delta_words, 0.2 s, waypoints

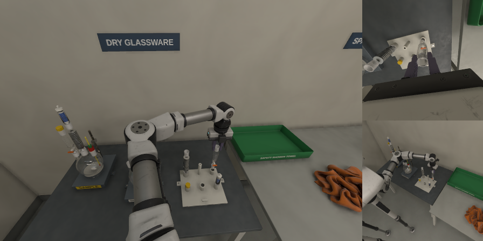R 186 520 508, 0 100 0, 100 0 7, 25. Base. Camera 742, 0 56 83, 100 0 0

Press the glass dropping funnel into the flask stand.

R left 19 up 44 away 7 tipaway 0 close 25 B500500500
